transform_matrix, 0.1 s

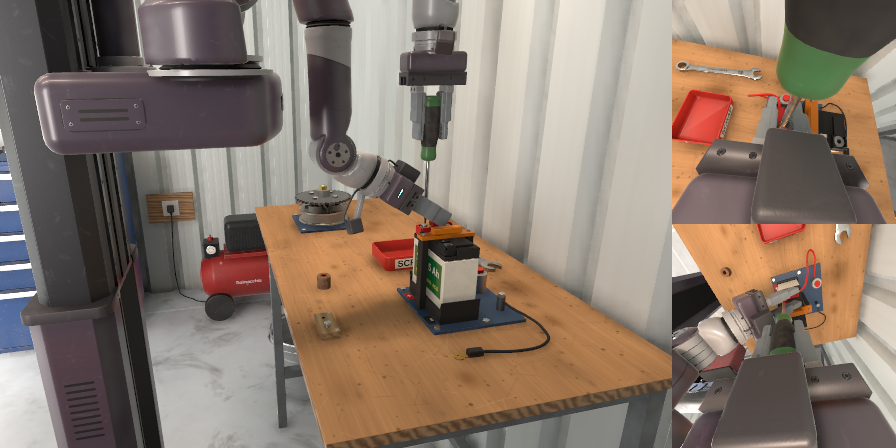R 399 -13 300, 0 -1 -100, 100 -7 0, 30. L 421 -14 156, 84 1 -54, 1 -100 -1, 21. Base. Camera 63 -733 395, 23 92 -31, 97 -24 -1
right matrix: 0.075 0.997 0.002 0.399 0.997 -0.075 -0.006 -0.013 -0.006 0.002 -1.000 0.300; gripper: 0.030
left matrix: 0.536 0.009 0.844 0.421 -0.002 -1.000 0.012 -0.014 0.844 -0.008 -0.536 0.156; gripper: 0.021
base: 0.000 0.000 0.000

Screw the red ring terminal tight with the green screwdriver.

right matrix: 0.017 1.000 0.001 0.399 1.000 -0.017 -0.006 -0.013 -0.006 0.001 -1.000 0.300; gripper: 0.000
left matrix: 0.536 0.008 0.844 0.421 -0.003 -1.000 0.012 -0.014 0.844 -0.009 -0.536 0.156
